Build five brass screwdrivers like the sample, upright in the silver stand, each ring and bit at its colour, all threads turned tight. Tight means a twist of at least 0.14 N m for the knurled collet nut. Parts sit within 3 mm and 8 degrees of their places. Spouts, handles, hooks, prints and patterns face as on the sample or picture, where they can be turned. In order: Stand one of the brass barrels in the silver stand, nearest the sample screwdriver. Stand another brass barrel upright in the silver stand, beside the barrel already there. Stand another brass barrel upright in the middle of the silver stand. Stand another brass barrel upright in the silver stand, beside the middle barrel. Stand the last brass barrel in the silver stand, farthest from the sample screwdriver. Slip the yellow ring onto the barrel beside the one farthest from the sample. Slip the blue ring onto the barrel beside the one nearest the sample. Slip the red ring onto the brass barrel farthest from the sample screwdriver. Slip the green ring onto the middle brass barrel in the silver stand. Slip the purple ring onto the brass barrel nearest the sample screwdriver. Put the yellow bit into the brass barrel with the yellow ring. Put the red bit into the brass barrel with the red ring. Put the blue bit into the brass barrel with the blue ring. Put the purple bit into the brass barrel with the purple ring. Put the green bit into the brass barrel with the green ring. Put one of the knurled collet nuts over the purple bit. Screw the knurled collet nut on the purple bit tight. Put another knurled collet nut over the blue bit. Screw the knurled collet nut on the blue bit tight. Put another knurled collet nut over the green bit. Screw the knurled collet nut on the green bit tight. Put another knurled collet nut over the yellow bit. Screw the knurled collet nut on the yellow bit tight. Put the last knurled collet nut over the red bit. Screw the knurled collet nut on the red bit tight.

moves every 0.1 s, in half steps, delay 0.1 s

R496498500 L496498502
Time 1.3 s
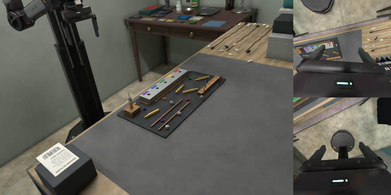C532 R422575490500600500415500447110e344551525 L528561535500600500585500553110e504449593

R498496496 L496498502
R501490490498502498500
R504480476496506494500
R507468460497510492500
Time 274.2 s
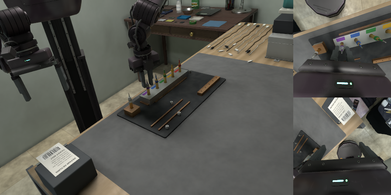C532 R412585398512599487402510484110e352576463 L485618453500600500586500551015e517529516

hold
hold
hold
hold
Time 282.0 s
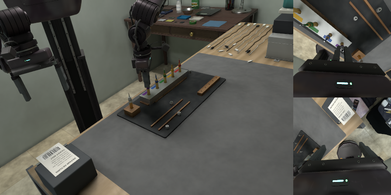C532 R412585398512599487402510484110e352576463 L485618453500600500489500401012e518526514

hold
hold
L500500506498516500500
L499502510498534500500
L499502510500548498500
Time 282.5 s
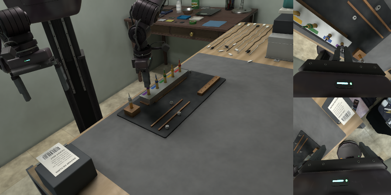C532 R412585398512599487402510484110e352576463 L485618453500600499480499402012e519526514

L499502510502558498500
L499502508502564500500
L499502508502568500500e501494490
L499502508502560498500
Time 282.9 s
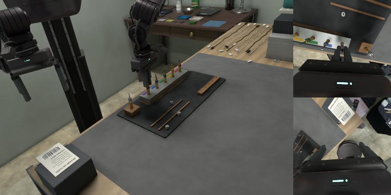C532 R412585398512599487402510484110e352576463 L485618453500600499440499420011e519525515

L502502506502548498500
L508502505502542500500
L514502505502544500500
L514502505500560498500
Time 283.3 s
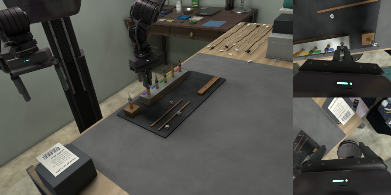C532 R412585398512599487402510484110e352576463 L485618453499600499415499447011e519524514

L514502505500578496500
L514502505500590496500
L514502507500596496500
L514502507500600496500
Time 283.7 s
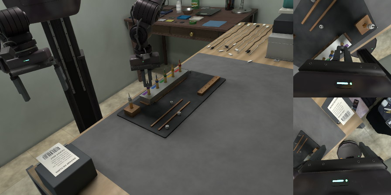C532 R412585398512599487402510484110e352576463 L485618453498600499400498504011e519523514

L512502507500600494500
L510502505500600496500
L510502505500598496500
L512502505500584496500
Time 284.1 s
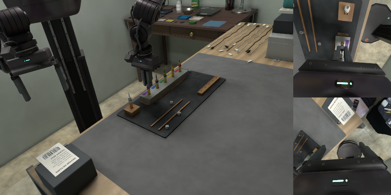C532 R412585398512599487402510484110e352576463 L485618453498600499430499571011e519522514

L512502505500562496500
L506500502500526496500
L500500500500494496510
L492500497500480498510
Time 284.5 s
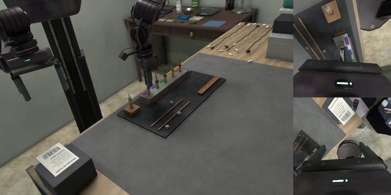C532 R412585398512599487402510484110e352576463 L486618454500600500457500590011e520522514

L488498497500480498500
L490498497500488500500
hold
L496498502500498500500
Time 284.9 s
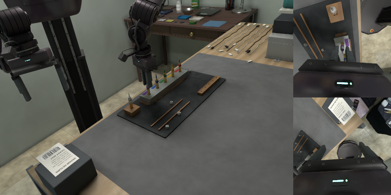C532 R412585398512599487402510484110e352576463 L485618453500600500447500585021e519523512

hold
hold
hold
hold
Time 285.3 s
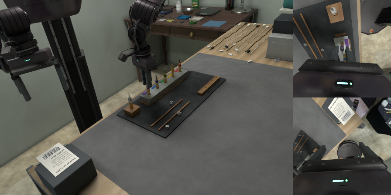C532 R412585398512599487402510484110e352576463 L484618453500600500447500585021e519523512

hold
L498484500
L498468500
L498452502
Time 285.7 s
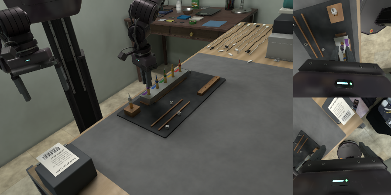C532 R412585398512599487402510484110e352576463 L484616453500600500447500585021e519523512

L498444502
L496450502
L498462500500496500500
L498480500500474500500e502490496
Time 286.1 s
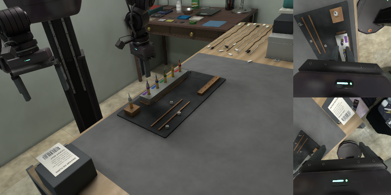C532 R412585398512599487402510484110e352576463 L484605453500600500447500585021e520519514

L498494500500448500500
L498498502500424500500
L498500502500406500500
L496500502500398500500e500496494
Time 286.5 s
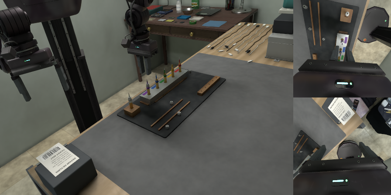C532 R412585398512599487402510484110e352576463 L485604453500600500415500552021e521518514

L496498502500396500500
L498496502500396498500
L498498502500396498500
L498500502498396500500
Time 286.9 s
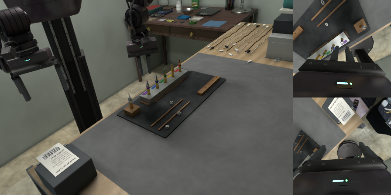C532 R412585398512599487402510484110e352576463 L484604453500600500403500476021e521517514

L498500502498396500500
L498498502500396500500e500496494
L498498500500396500500
L498498500500396500500
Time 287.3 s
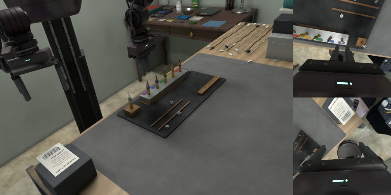C532 R412585398512599487402510484110e352576463 L485604453500600500449500414021e521517514

L498498502500396500500
L498498502500396500500e500496494
L498498502500398500500
L498498502500398500500
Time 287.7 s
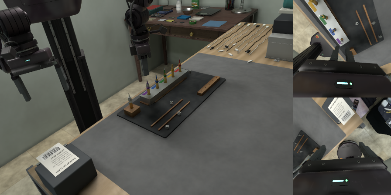C532 R412585398512599487402510484110e352576463 L485604453500600500526500403021e521517514

L496500502500396500500
L498498500500396500500
L498498502500396500500
L498498502500396500500
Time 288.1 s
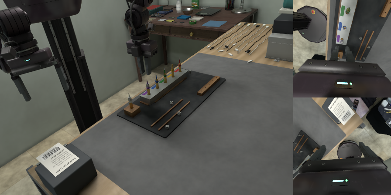C532 R412585398512599487402510484110e352576463 L485604453500600500587500451021e521518514

L496498502500400500500e500498496
L496498502500414500500
L498498500500434500500
L500500500500460500500
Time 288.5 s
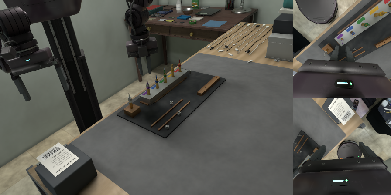C532 R412585398512599487402510484110e352576463 L484604453500600500598500518021e521518514

L504502496500478500504
L517514491500480500500
L529526484500474500500
L542542477500470500500
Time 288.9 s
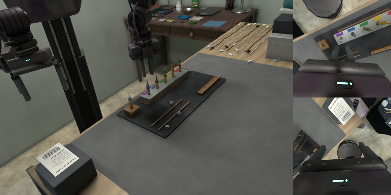C532 R412585398512599487402510484110e352576463 L488606451500600500592500539021e520518514

L552556469500468498500
L556564468498468498500
L554564469498468500500
L546556475498470500500
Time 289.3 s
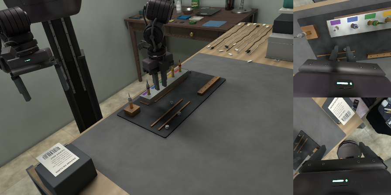C532 R412585398512599487402510484110e352576463 L499619444500600500580500560025e519523510

L535546480498472498500
L521530487500478498500
L508514495500486500500
hold
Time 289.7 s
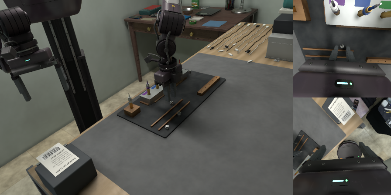C532 R412585398512599487402510484110e352576463 L506629440500600500567500574025e518528506

hold
L498498502
hold
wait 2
L498504500
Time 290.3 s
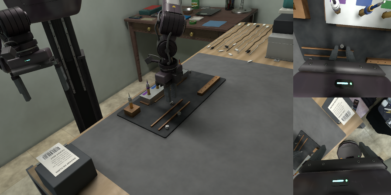C532 R412585398512599487402510484110e352576463 L507629440500600500566500575025e517528506

L498510500500498500500
L498518502
L498522502
L498518502
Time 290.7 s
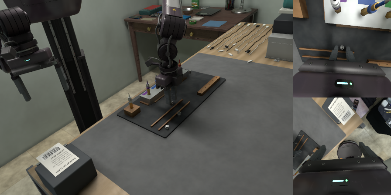C532 R412585398512599487402510484110e352576463 L507633440500600500565500576025e517530505

L498512502
hold
hold
L498498502498500500475
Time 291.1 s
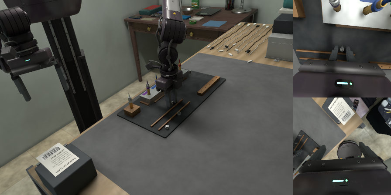C532 R412585398512599487402510484110e352576463 L507635440500600500565500576025e516530505

hold
hold
hold
hold
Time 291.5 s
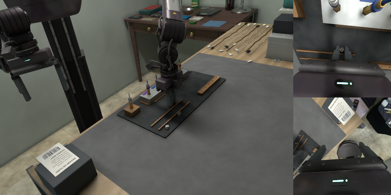C532 R412585398512599487402510484110e352576463 L507635440500600499565501576012e516530505

hold
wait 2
L496490504
L494478508
L489462517
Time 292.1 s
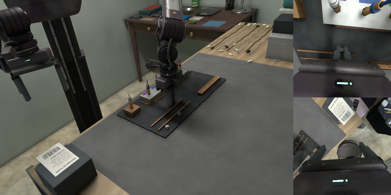C532 R412585398512599487402510484110e352576463 L506634441500600499565501576011e517530506

L482448529e513468523
L475436543
L471432550
L468434556502500500500
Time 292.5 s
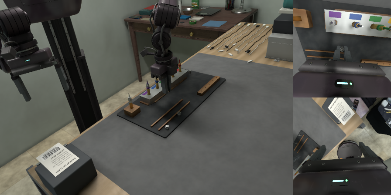C532 R412585398512599487402510484110e352576463 L503622448500600499565501576011e519523512

L468440556
L468452554
L471466550
L480482535
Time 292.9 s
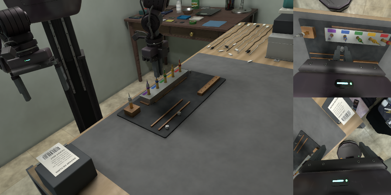C532 R412585398512599487402510484110e352576463 L496610460500600500566500576011e521514523

L487494519
L493498510
hold
hold
